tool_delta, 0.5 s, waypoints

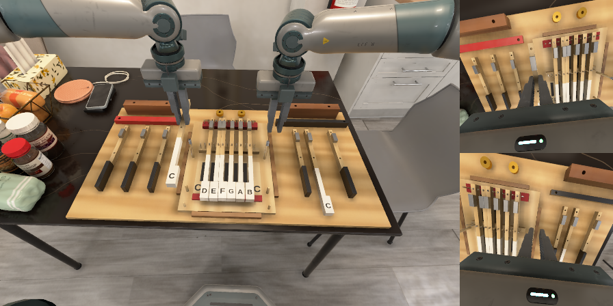R 130 451 457, 0 100 0, 100 0 -3, 16. L -132 425 462, 0 100 0, 100 0 -3, 11. Base. Head 2 51. Camera 565, 0 78 62, 100 0 0

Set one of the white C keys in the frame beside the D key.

R487620517500500500500 L509544539500500500489 B500500500
